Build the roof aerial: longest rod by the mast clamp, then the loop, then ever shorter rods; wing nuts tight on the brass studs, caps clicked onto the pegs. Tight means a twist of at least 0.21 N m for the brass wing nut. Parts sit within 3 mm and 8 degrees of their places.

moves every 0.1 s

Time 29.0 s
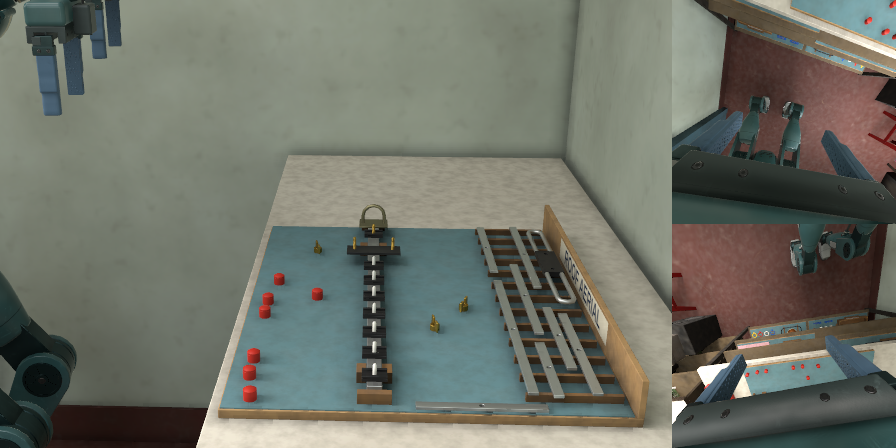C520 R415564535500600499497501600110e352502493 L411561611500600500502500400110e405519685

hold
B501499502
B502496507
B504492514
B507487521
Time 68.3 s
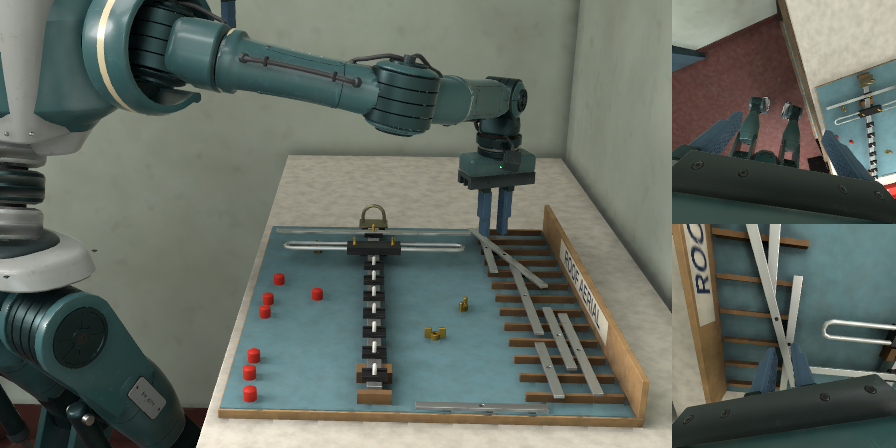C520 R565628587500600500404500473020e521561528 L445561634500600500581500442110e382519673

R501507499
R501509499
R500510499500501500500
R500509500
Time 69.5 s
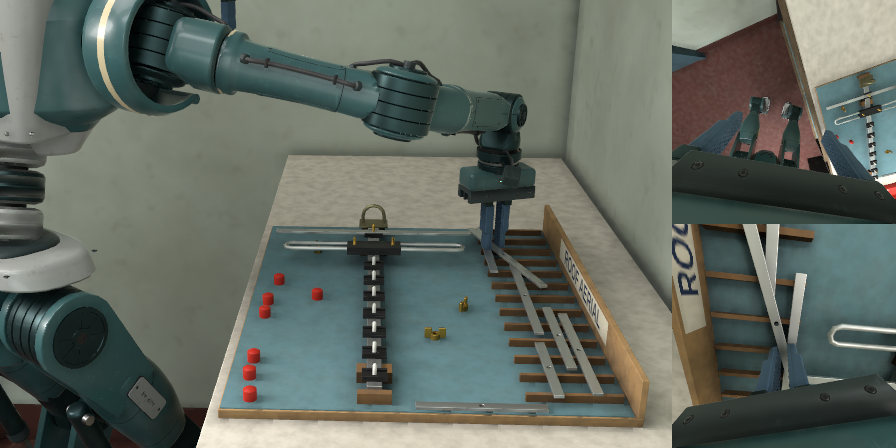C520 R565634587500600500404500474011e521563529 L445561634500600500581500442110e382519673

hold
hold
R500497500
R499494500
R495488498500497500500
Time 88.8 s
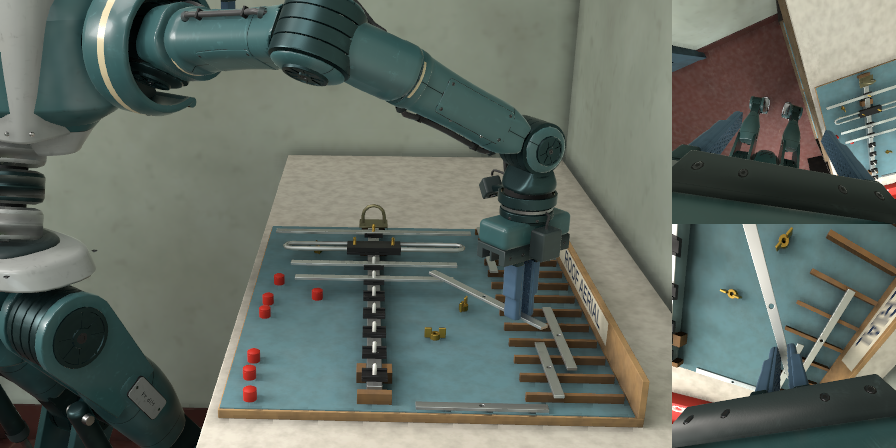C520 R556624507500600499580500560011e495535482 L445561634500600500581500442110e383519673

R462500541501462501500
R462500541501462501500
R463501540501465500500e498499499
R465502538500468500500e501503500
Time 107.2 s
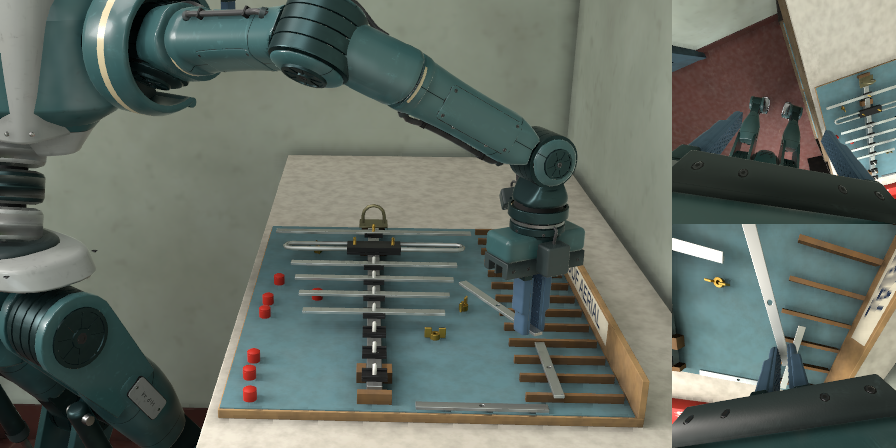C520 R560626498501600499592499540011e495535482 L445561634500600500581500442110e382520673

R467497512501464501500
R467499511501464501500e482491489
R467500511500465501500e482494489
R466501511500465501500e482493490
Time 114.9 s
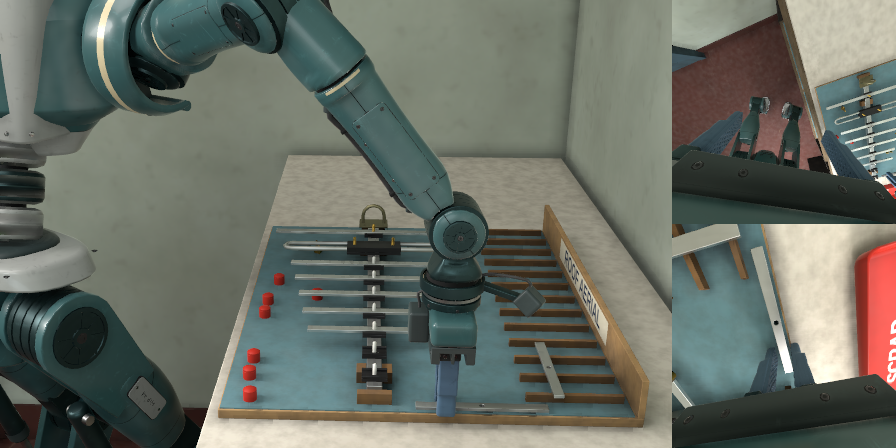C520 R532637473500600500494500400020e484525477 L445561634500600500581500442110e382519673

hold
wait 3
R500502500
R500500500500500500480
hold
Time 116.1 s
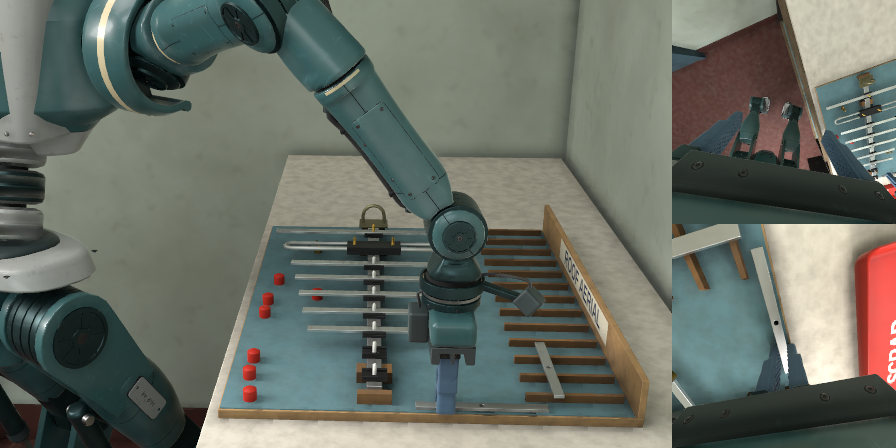C520 R532637473500600500494500400011e484525477 L445561634500600500581500442110e382519673

R499494501
R495487503
R490482508
R482477514e483477500
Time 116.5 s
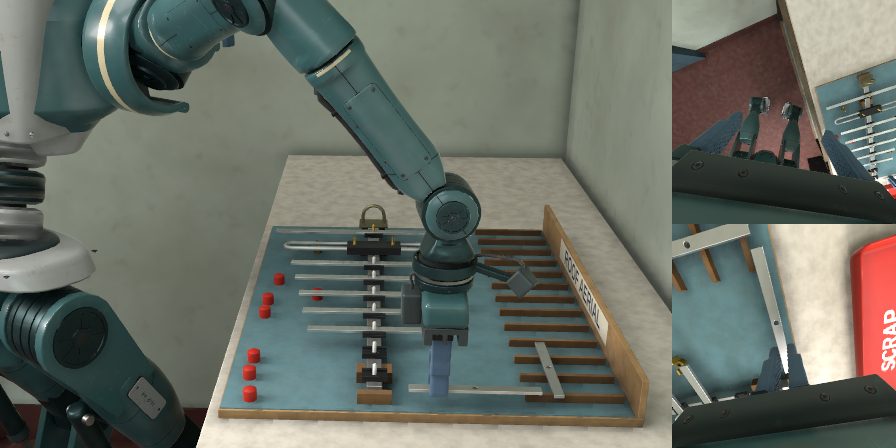C520 R529631475500600500494500400011e481521477 L445561634500600500581500442110e382519673

R475477520e481473502
R468481525e482471506
R463487529e487472510
R461494531e493475512
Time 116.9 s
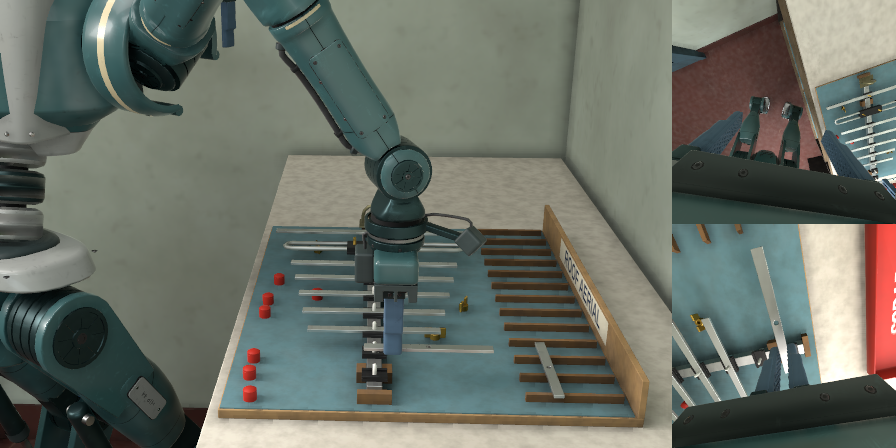C520 R517625484501600500494500400011e474509479 L445561634500600500581500442110e383520673

R463500530e501479514
R468503525
R476504519
R484503512
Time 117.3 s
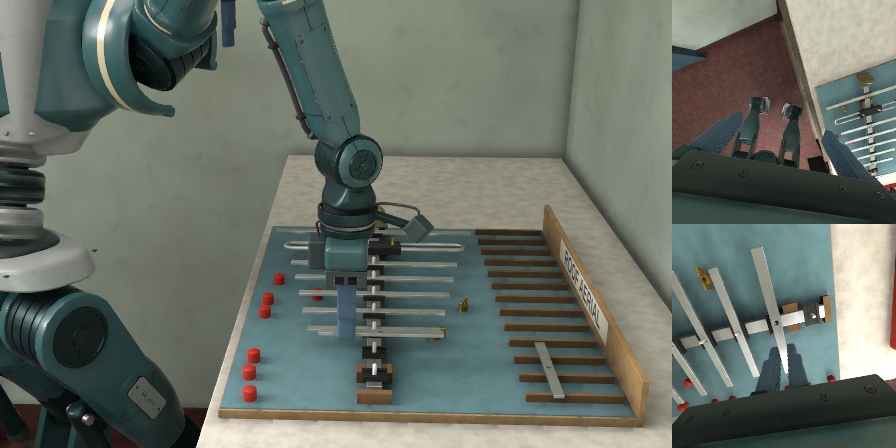C520 R504625496500600500494500400011e477502486 L445561634500600500581500442110e382519673

R491503507
hold
R499501501
R500500500500501500500
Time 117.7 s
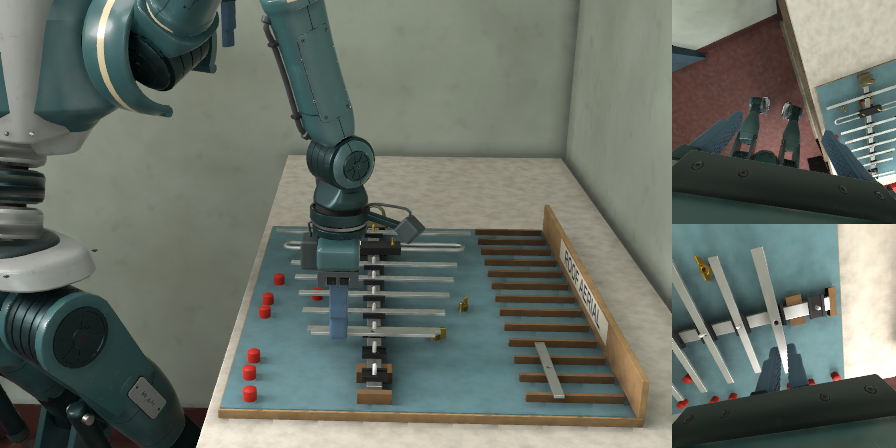C520 R502626497500600500494500400011e479501487 L445561634500600500581500442110e382519673

R500500500
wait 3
R501501500
R501502500
R501504499
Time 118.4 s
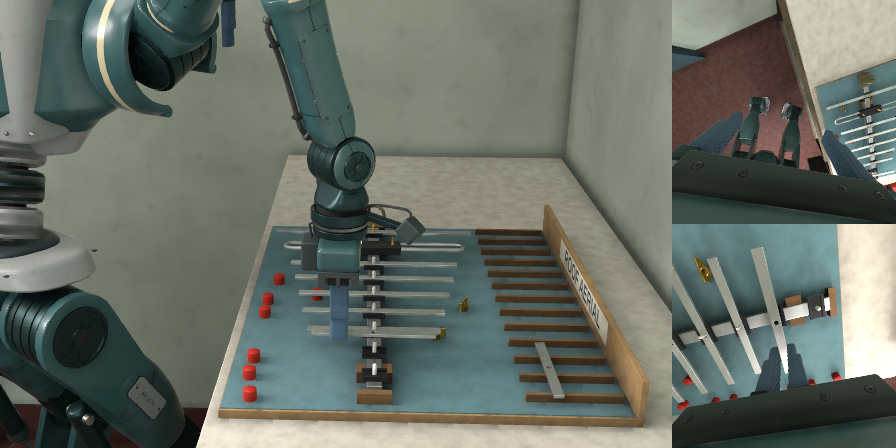C520 R502626497500600500493500400011e479501488 L445561634500600500581500442110e382519673

R501506499500499500500
R501508500
R501508500
R500508500
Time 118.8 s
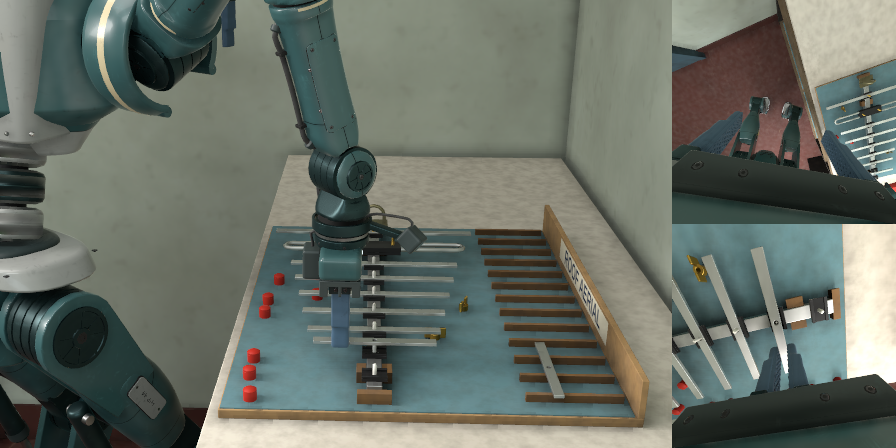C520 R503629497500600500494500400011e482503488 L445561634500600500581500442110e382519673

R500508499
R500506500
R500503500
R500501500
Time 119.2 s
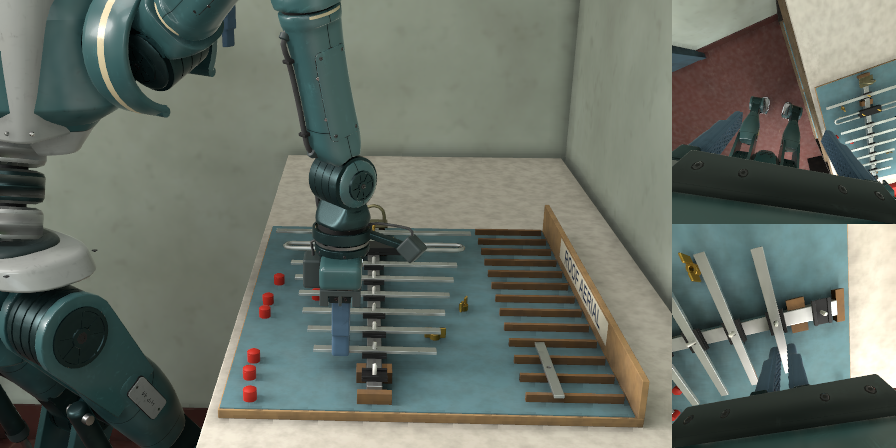C520 R503632497500600500494500400011e485505489 L445561634500600500581500442110e382519673

hold
hold
hold
hold
R500500500500500500510
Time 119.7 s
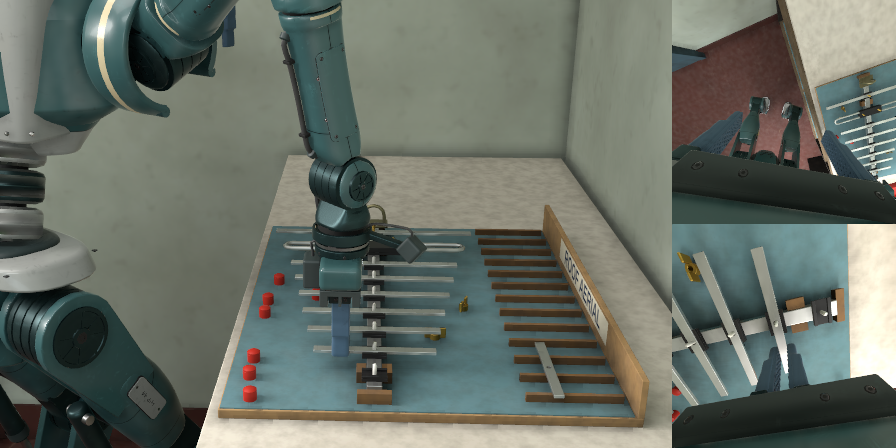C520 R503632497500600500494500400011e486505489 L445561634500600500581500442110e382519673

R500500500500500500509
hold
hold
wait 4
R500497500
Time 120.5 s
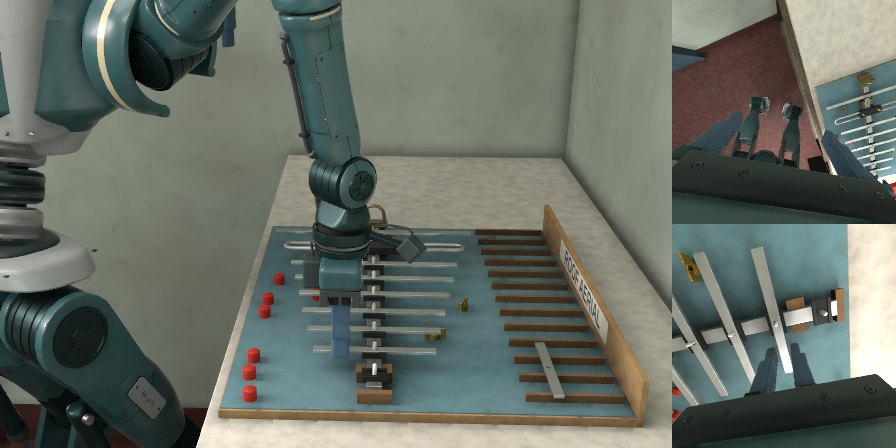C520 R503632497500600500494500400020e486505489 L445561634500600500581500442110e382519673

R500494500
R503490499500498500500
R508487498500494500500
R518487496500487500500
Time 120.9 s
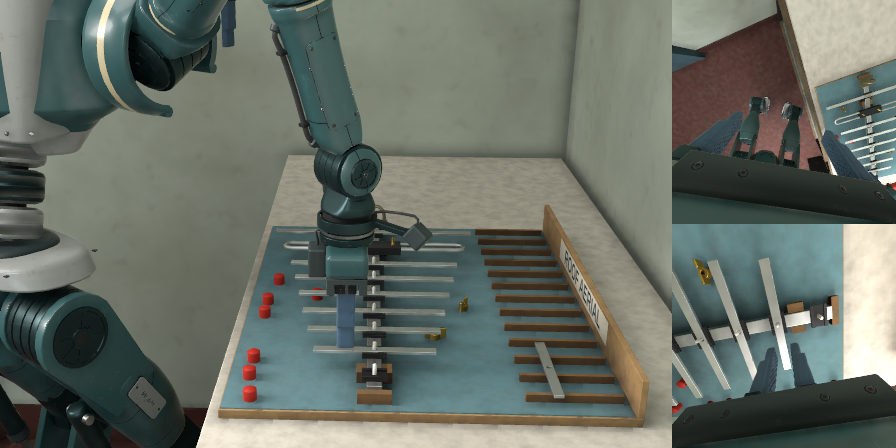C520 R504628496500600500498500400020e481503487 L445561634500600500581500442110e382519673

R527490493500480500500
R537494490500472500500e490519481
R543498489500467500500e498526482
R547500489500464500500
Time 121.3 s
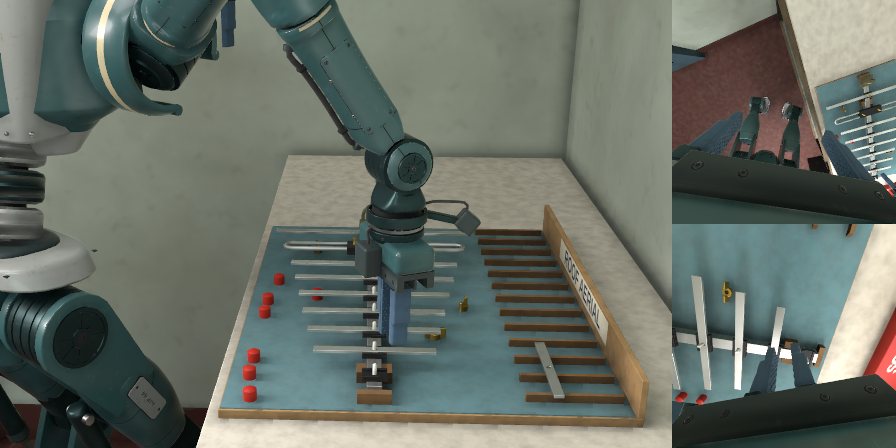C520 R520625492500600500540500408020e477510480 L445561634500600500581500442110e382519673

R548501489500464500500
R548500488500464500500
R548500488500464500500
R548500488500464500500
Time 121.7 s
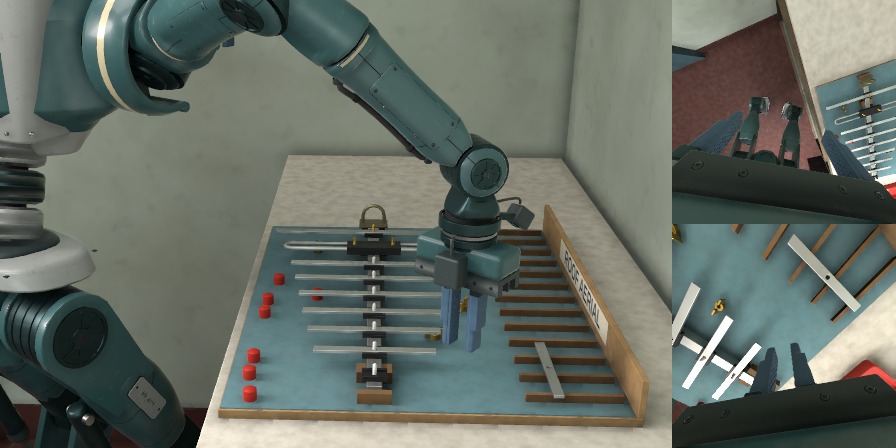C520 R538625487499600500576501435020e483521477 L445561634500600500581500442110e382519673

R547501489500464499500
R545503489500467499500
R542505489500470499500
R535507491500477500500
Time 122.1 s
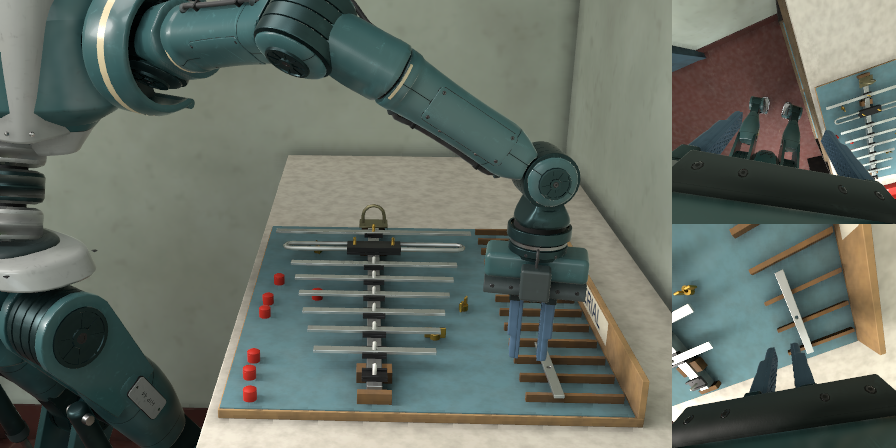C520 R558626482500600501598500481020e493533481 L445561634500600500581500442110e382519673

R526507493499483500500
R516505496499490499500
R508503497500495499500
R503502498
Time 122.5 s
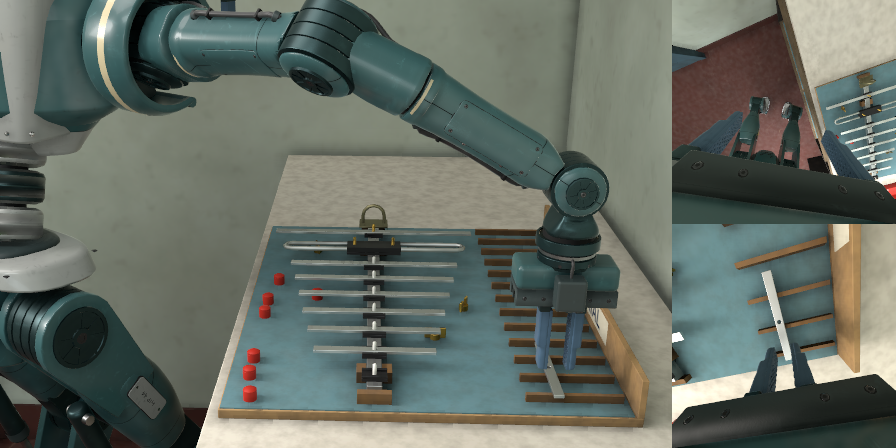C520 R564628480500600500600500493020e498538484 L445561634500600500581500442110e382519673

R501501500
hold
hold
hold
R500502499
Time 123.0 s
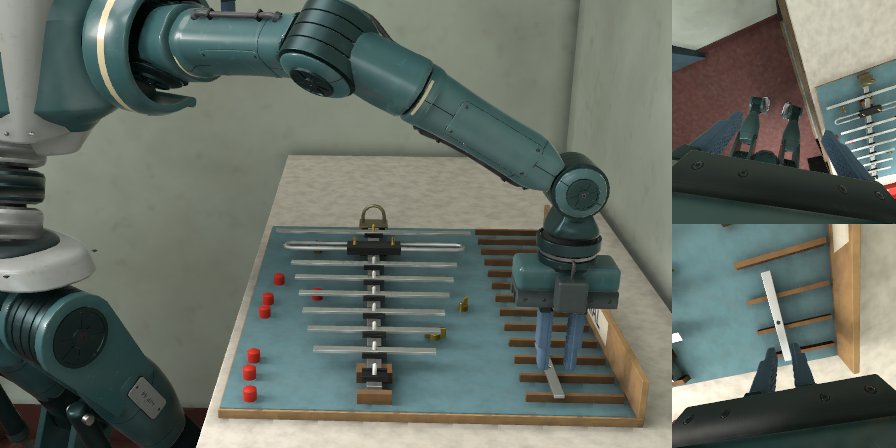C520 R564629481500600500600500493020e499538485 L445561634500600500581500442110e382519673

R500504500
R500508500
R501511500
R501511500
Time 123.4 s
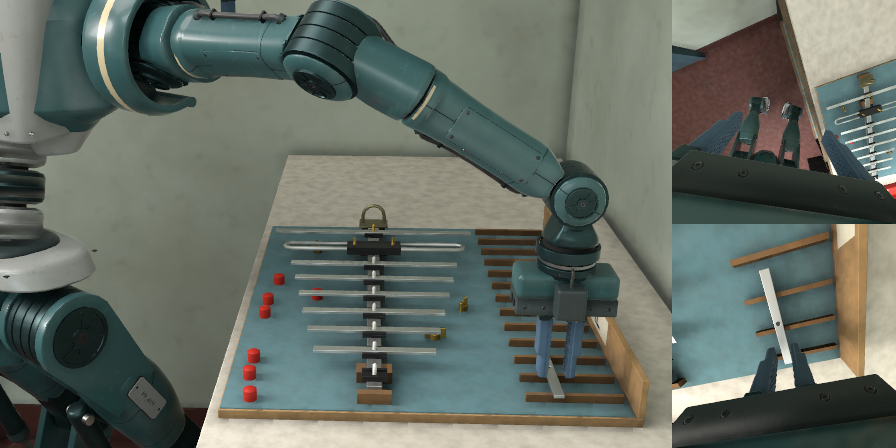C520 R564631480500600500600500493020e500540486 L445561634500600500581500442110e382519673

R500510501
R500508500
R500505500
hold
